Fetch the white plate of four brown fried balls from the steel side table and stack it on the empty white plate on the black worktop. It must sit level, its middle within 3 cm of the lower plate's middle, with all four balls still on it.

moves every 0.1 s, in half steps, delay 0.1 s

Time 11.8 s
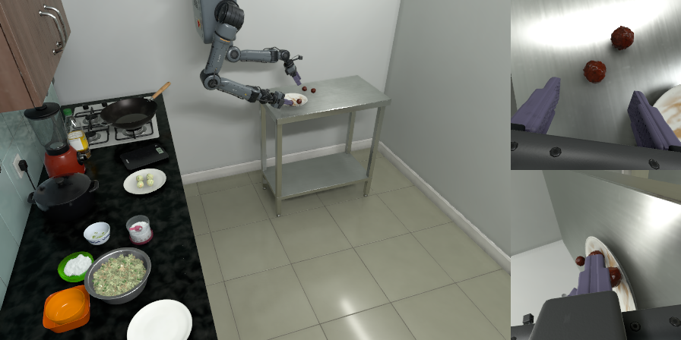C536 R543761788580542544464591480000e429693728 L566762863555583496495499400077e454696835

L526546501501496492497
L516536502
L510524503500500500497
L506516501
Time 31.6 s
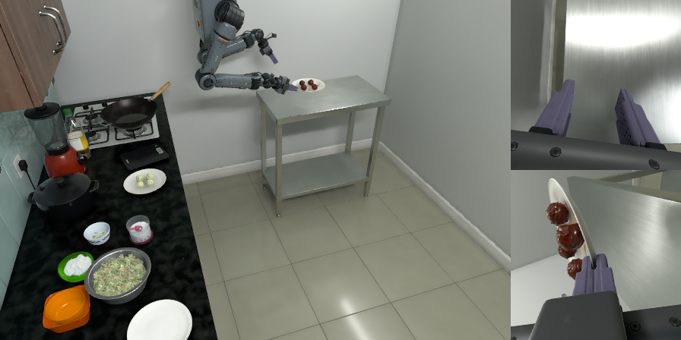C536 R550734779582542538462591483004e424691722 L522721863554584508515500401049e413696821

hold
hold
hold
hold
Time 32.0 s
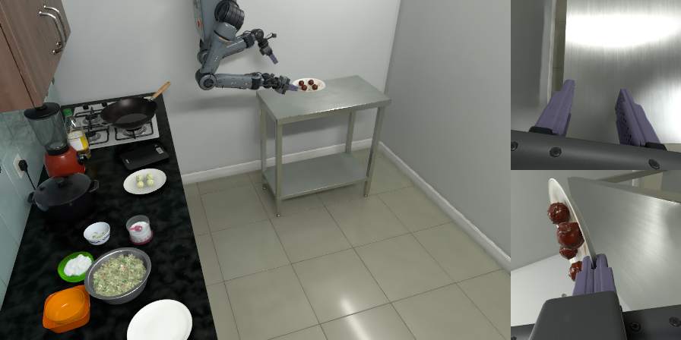C536 R550734779582542539462591483004e424691722 L522721864554584508515500401049e413696821

R500496502
hold
hold
hold
E492495
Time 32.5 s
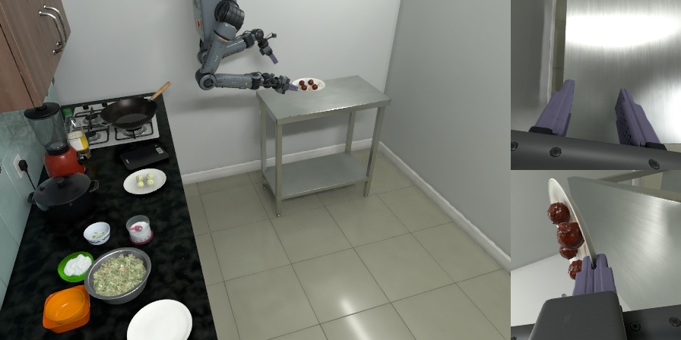C536 R550734779582542539462591483004e424691722 L522721864554584508515500401049e413696821

E468481
E435462
E406445
E393437
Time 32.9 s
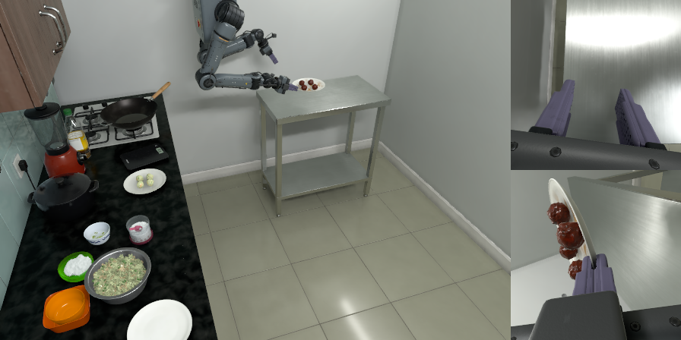C536 R550734779582542539462591483004e424691722 L522721864554584508515500401049e413696821

E399440
E424455
hold
hold
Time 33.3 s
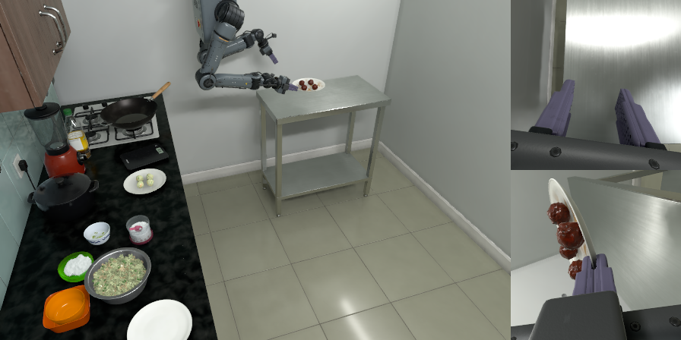C536 R550734779582542539462591483004e424691722 L522721864554584508515500401049e413696821

hold
hold
hold
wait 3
Le495502512
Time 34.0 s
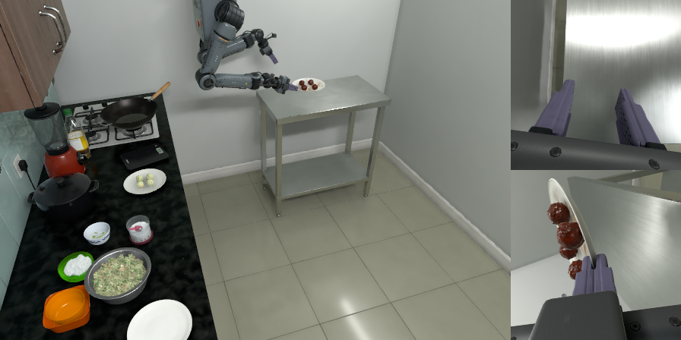C536 R550734779582542539462591483004e424691722 L522721864554584508515500401049e413696821

hold
Le493502517
hold
hold
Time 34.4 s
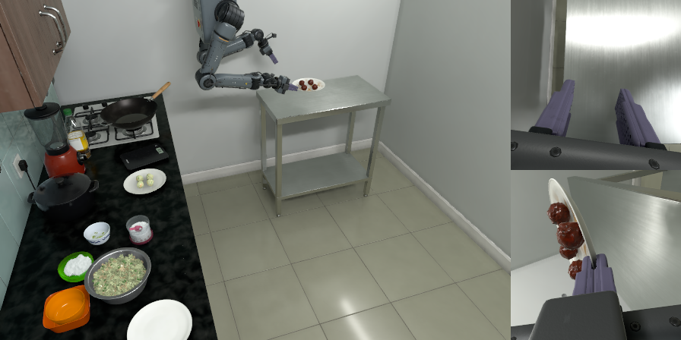C536 R550734779582542539462591483004e424691722 L522721864554584508515500401049e411697825

hold
hold
B501500499
B503499496
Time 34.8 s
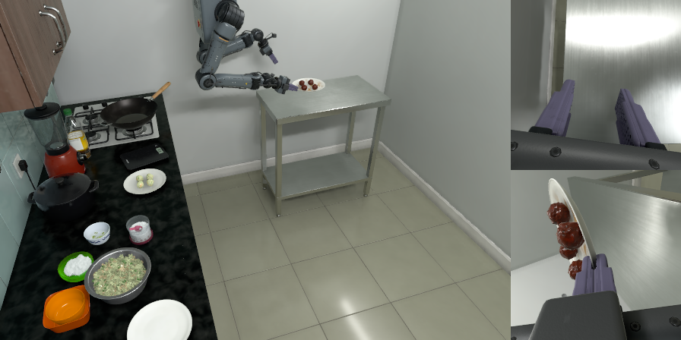C536 R550734779582542539462591483004e424691722 L522721864554584508515500401049e411697825

B507497493
B510496490
B514495486
R501498501 B517494483
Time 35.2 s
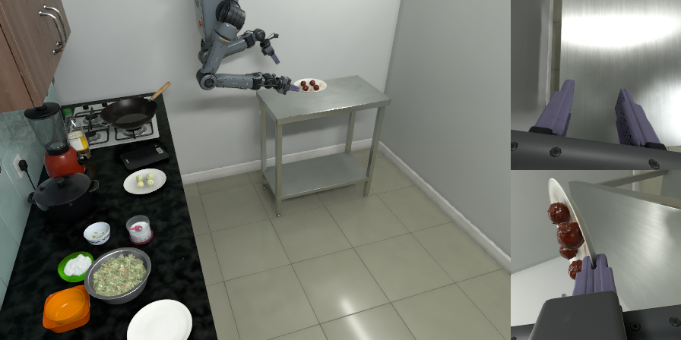C536 R553734776583542536462591484004e426691722 L527721861554584507512500401049e417697825

B520492480
B522491477
B525490473
B529489470
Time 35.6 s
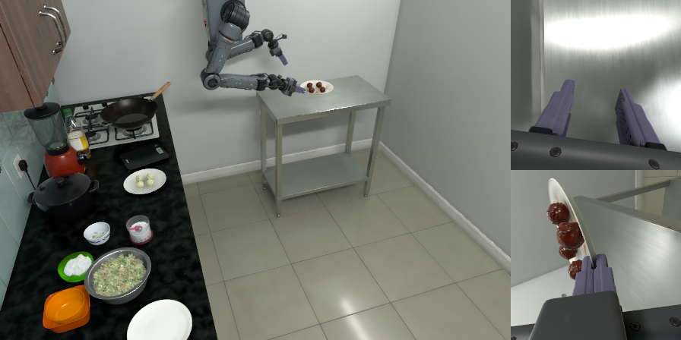C536 R562734768586542531461591486004e433691722 L542721854555584503506500400049e431697825

B532487467
B534486464
B537485461
B540484459
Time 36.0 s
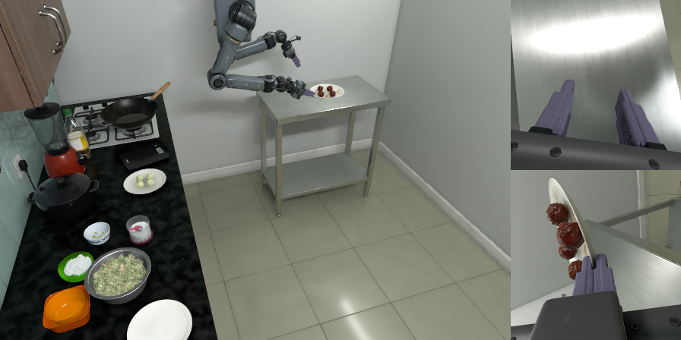C536 R576734753588542522460591490004e443691721 L565721840555584497495500400049e452697824

B542482456
B544481453
B547480451
B549479449
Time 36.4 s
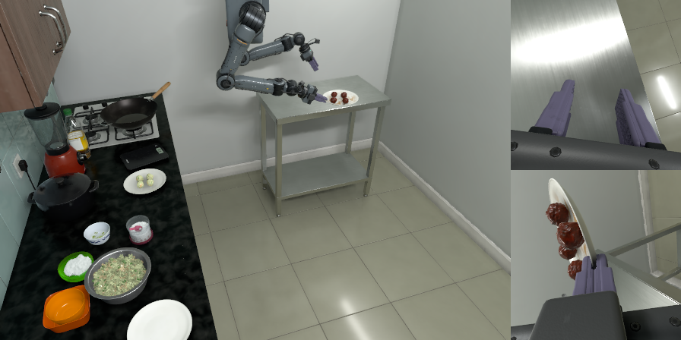C536 R591734731590542509459591496004e455691718 L592721819554584490481500402049e479697818

B551479446
B554478443
B556476442
B557475440
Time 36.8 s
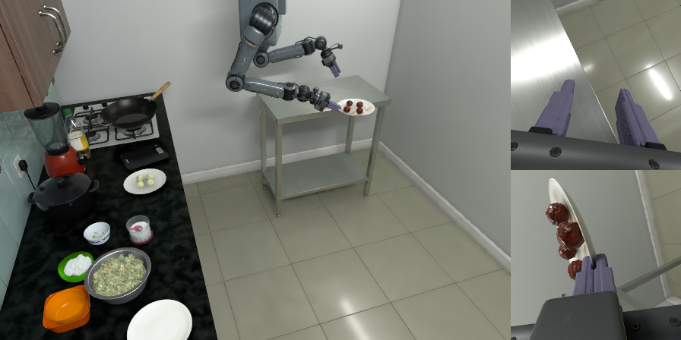C536 R605734702591542494459591503004e469691712 L621721789551584481465500406049e510697806

B559474438
B560474436
B562473435
B563472433
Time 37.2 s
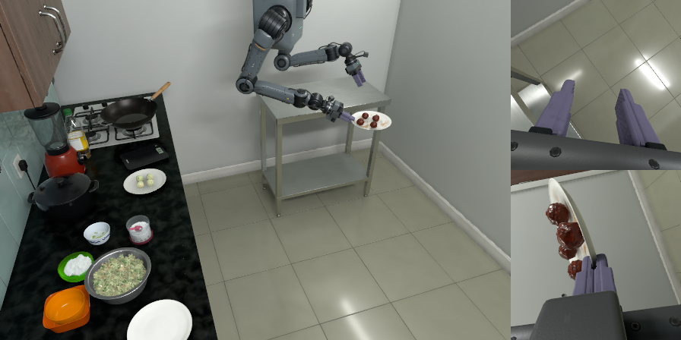C536 R615734666588541477460591511004e484691702 L648721748547584472448500415049e542697787

B564471432
B565471431
B567471430
B567471429
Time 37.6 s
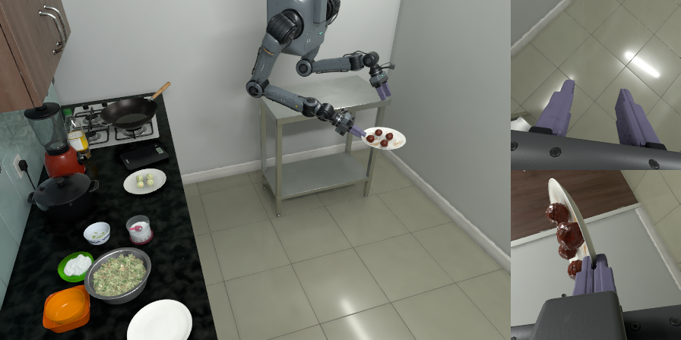C536 R618734625581542459463591519004e497691688 L667721699540584462431500428049e572697759

B568470428
B568469428
B568469428
B568470428
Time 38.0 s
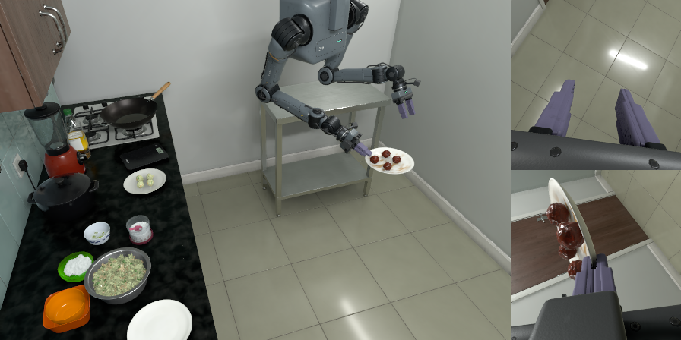C536 R611734583570541442468591527004e507691671 L676721644530584455417500445049e596697723

B569470427
B569469427
B569469427
B568470428
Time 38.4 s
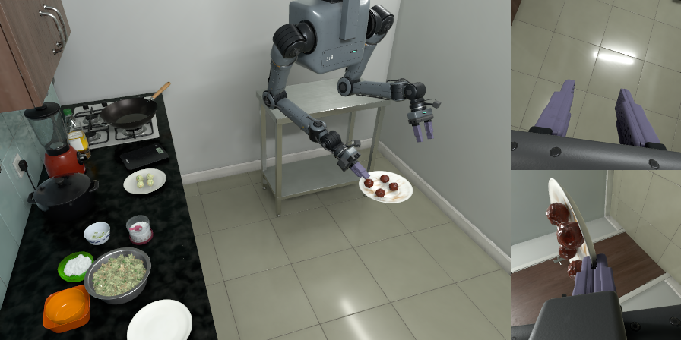C536 R596734543555541428475591533004e514691652 L672721588519584449406500465049e612697683

B567470428
B567470429
B566471430
B565471431
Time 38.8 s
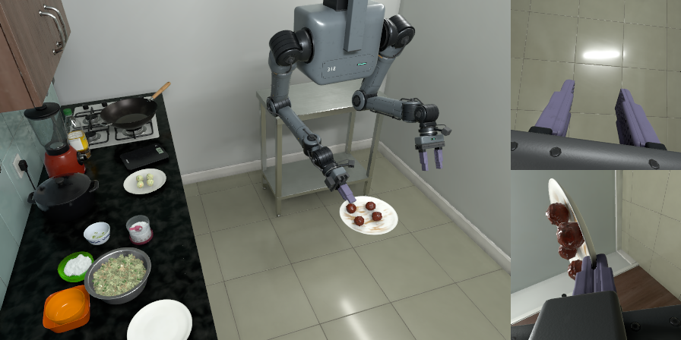C536 R572734508538542417483591538004e516691632 L656721535508584446401500486049e619697641

B564472432
B563473434
B562473435
B561473436
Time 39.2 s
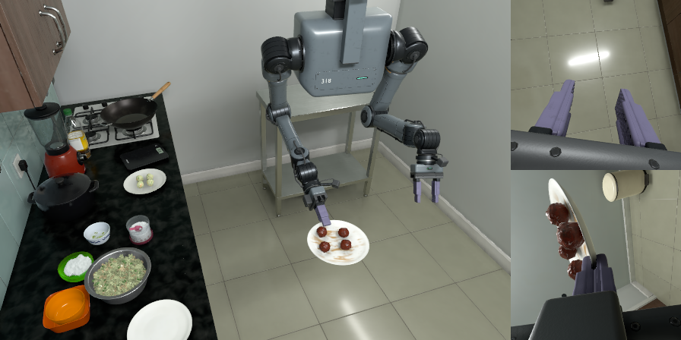C536 R543734481520542411491591541004e514691614 L631721490496584446400500507049e616697601

B559474438
B557475440
B555477442
B553478444
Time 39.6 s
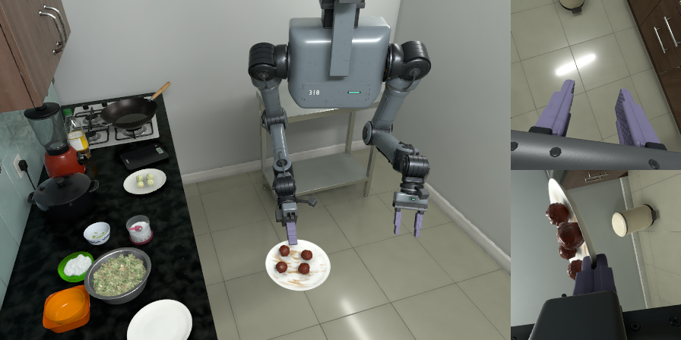C536 R512734461503542409499591542004e509691598 L600721454486584447403500526049e607697567

B551478446
B549479448
B547480451
B544482454
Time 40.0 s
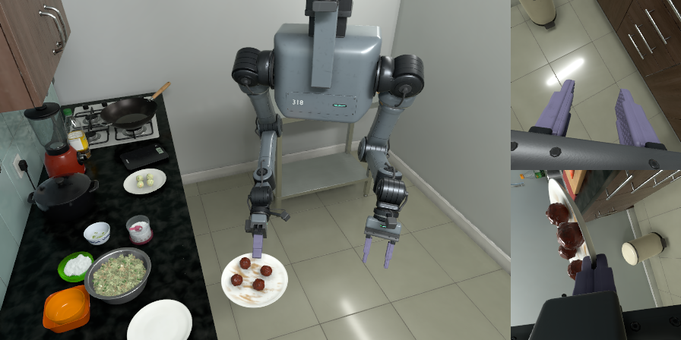C536 R482734450488541410506591541004e502691585 L568721428477584450409500541049e594697539

B542483456
B539484459
B537485461
B534486464
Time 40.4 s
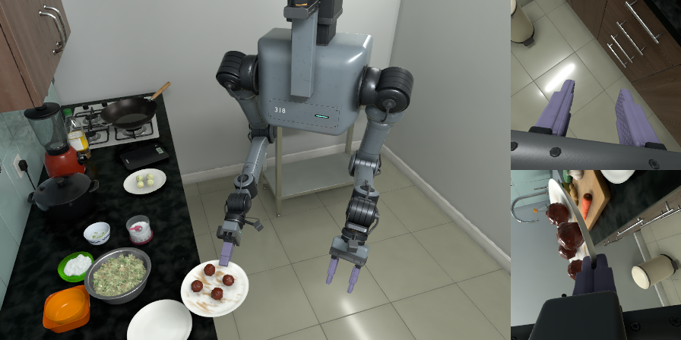C536 R457734444476541412511591540004e495691576 L540721411471584454415500553049e580697518

B531487468
B528489471
B526490473
B523491476
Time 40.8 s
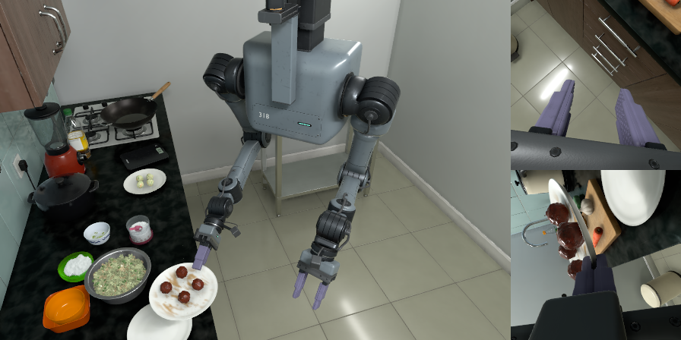C536 R439734442467542415515591539004e490691570 L517721401467584457421500561049e569697504

B519492480
B516494484
B513495487
B510496490
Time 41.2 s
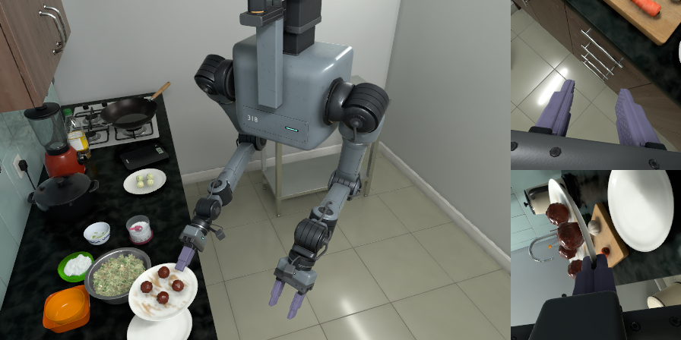C536 R427734442462542417517591538004e486691566 L503721396464584459424500565049e562697497

B507498493
B504499496
hold
hold
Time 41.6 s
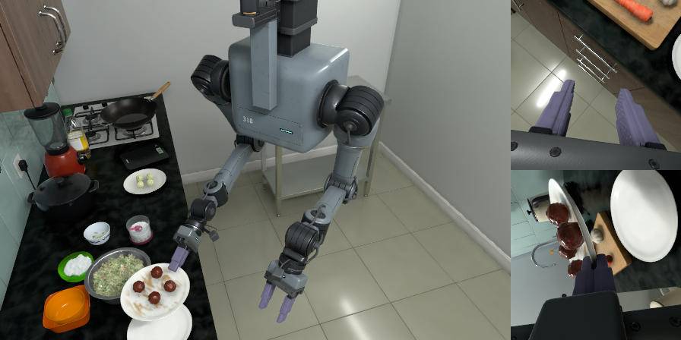C536 R424734441461542418518591537004e485691566 L499721394463584459426500567049e560697495

hold
hold
hold
R500506498
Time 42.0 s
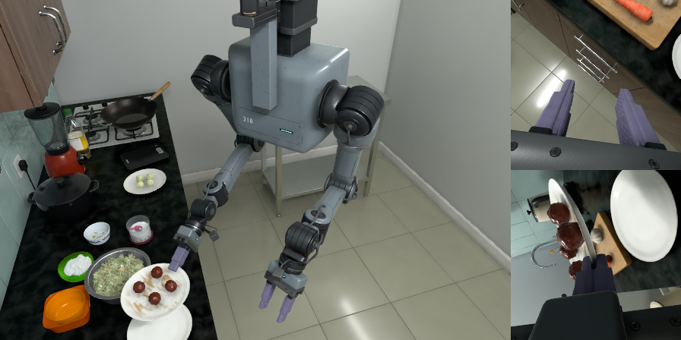C536 R424734441461542418518591537004e485691566 L499721394463584459426500567049e560697495

R500516498
R498528494500500500500
R498542492
R498560490500500500500
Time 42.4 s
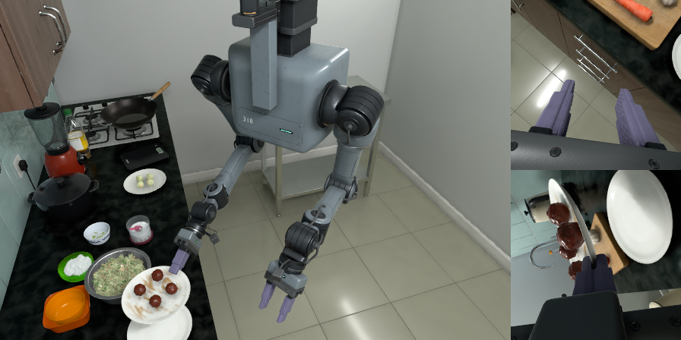C536 R424739441461543418519590538004e484692563 L499721394463584459426500567049e560697495

R498576492502500500500
R498582494502500500500
R500580496502500500500
R500568498
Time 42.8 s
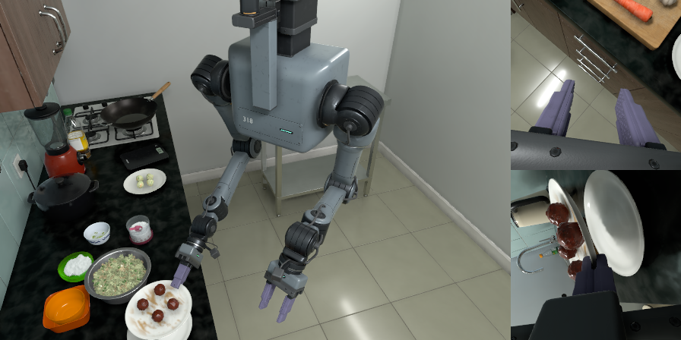C536 R423756439461545419519589541004e480695557 L499721394463584459426500567049e560697495

R500552498500500500500
R500534500
R500522500
R498514500
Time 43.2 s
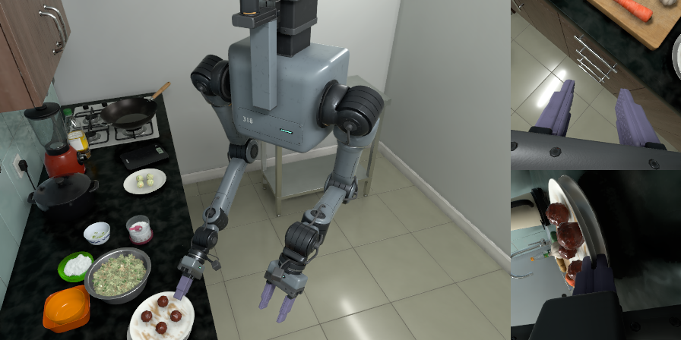C536 R424767439462546420520589542004e477696554 L499721394463584459426500567049e560697495

R498508500
R500502500
R500500500
hold
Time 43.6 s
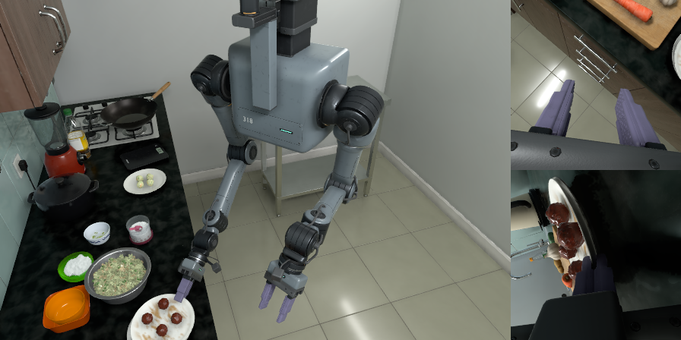C536 R423769439462546420520589542004e477697553 L499721394463584459426500567049e560697495

hold
R500500500502500498510
hold
hold
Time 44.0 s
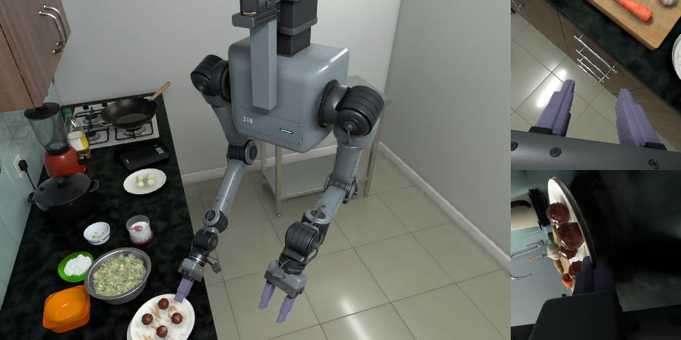C536 R423769439462547421521588543003e477697553 L499721394463584459426500567049e560697495

hold
hold
hold
hold
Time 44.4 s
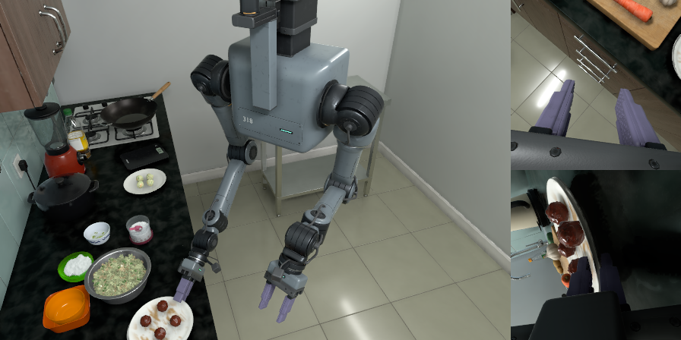C536 R423769439462547420520588542014e477697553 L499721394463584459426500567049e560697495

hold
hold
hold
R500502502
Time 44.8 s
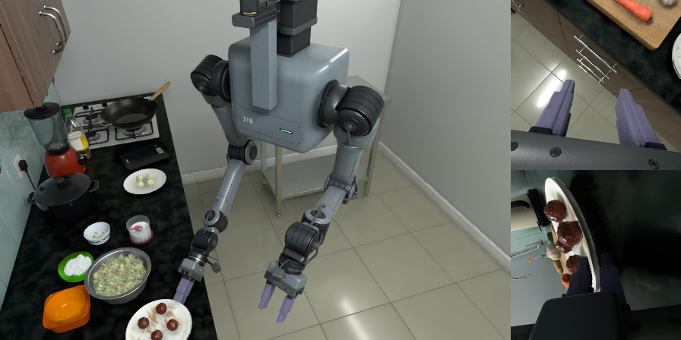C536 R423769439462547420520588542014e477697553 L499721394463584459426500567049e560697495

hold
hold
hold
R504498508
R509494518500500500540
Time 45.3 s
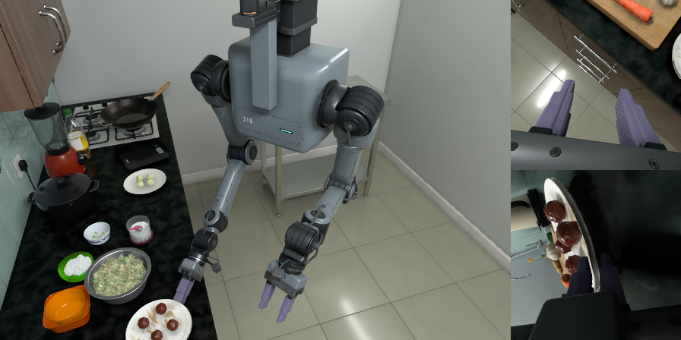C536 R424769439462547420520588542014e477696554 L499721394463584459426500567049e560697495

R517488535500500500540
R524478549498500500540
R530464561498500500540
R532454567500500502540e530464573
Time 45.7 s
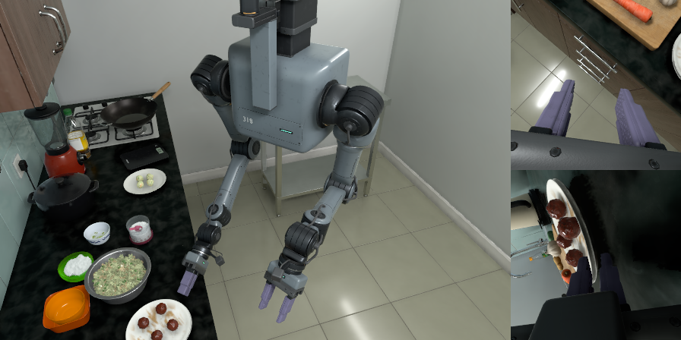C536 R428766448462547420521588542025e483692564 L499721394463584459426500567049e559697495

R528454559500500502534
R522458547
R515470530
R509482518
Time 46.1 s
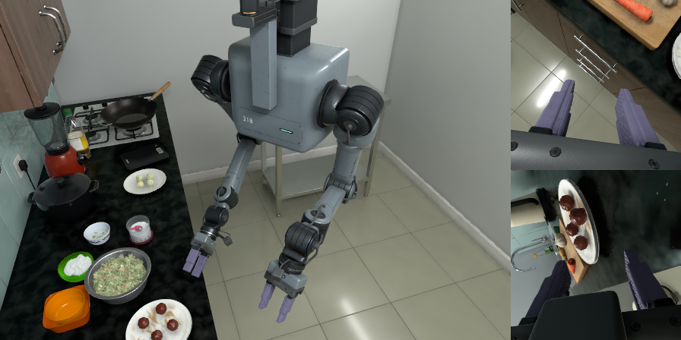C536 R434756460462547420520588542066e488685576 L499721394463584459426500567049e559697495

R504492508
hold
hold
hold
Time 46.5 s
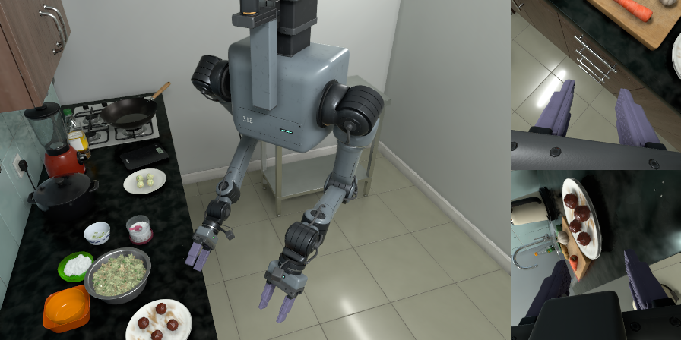C536 R434754461462546420520589542066e489684577 L499721394463584459426500567049e560697495

hold
hold
hold
hold
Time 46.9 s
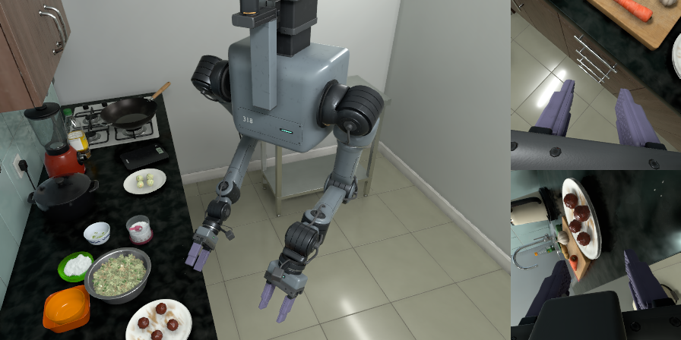C536 R434754461462546420520589542066e489684577 L499721394463584459426500567049e560697495

hold
hold
hold
hold
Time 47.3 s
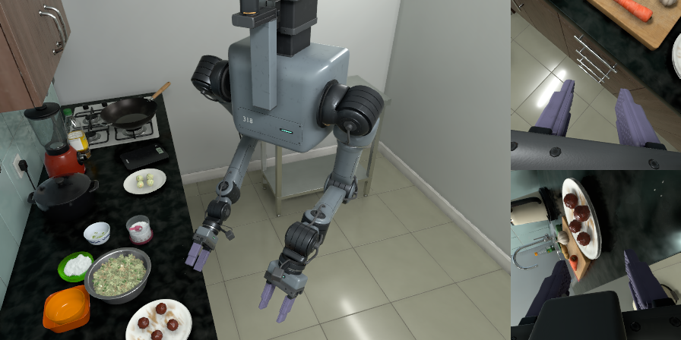C536 R434754461462546420520589542066e489684577 L499721394463584459426500567049e560697495

done
